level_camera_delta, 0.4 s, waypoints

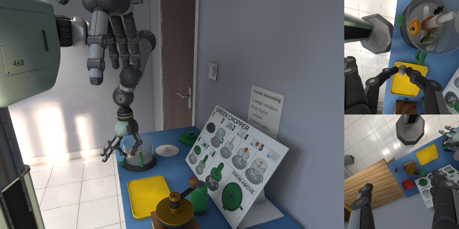R -104 56 394, 0 100 0, 10 0 100, 126, tips 0 -75 145, 23 74 147, 0 74 147, -23 74 147. L -176 450 766, 1 100 -1, 91 -1 41, 14, tips 0 17 145, 23 -97 134, 0 -14 147, -23 -97 134. Base. Camera 1436, 0 35 94, 100 1 0

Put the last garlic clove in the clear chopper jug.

R500500501 L494465600501497500487t500497499i500499500m500504499r500501500 B500500500
